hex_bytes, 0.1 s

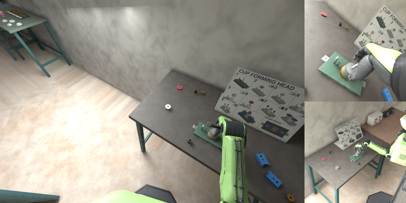R 355 666 329, 0 100 -1, 50 0 86, 56, tips 15 11 124, 24 82 125, 6 82 126, -10 40 66. Base. Camera 752, 0 78 62, 100 0 0

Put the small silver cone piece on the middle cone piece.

8008008008008008006B0800800800800800800800800800800800800800800809
